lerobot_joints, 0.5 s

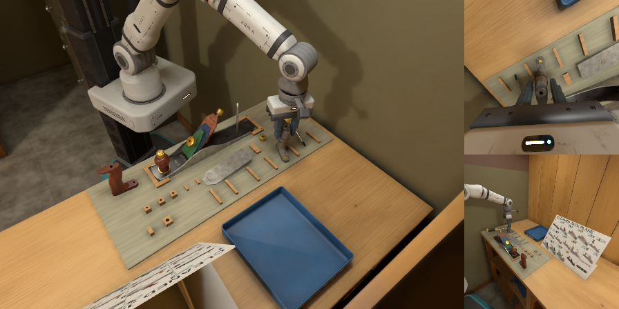R joints 1 33 82 0 65 -140, 664 -6 906, 0 0 -100, -65 -76 0, 35. Torso joints 367. Camera 893 -594 1510, -38 54 -75, 81 58 1
{"j1.pos": 0.6, "j2.pos": 33.2, "j3.pos": 81.5, "j4.pos": 0.0, "j5.pos": 65.1, "j6.pos": -140.3, "grip.pos": 32, "t1.pos": 366.5}

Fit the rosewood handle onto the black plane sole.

{"j1.pos": 0.7, "j2.pos": 32.1, "j3.pos": 79.7, "j4.pos": -0.1, "j5.pos": 68.1, "j6.pos": -139.5, "grip.pos": 37, "t1.pos": 366.6}
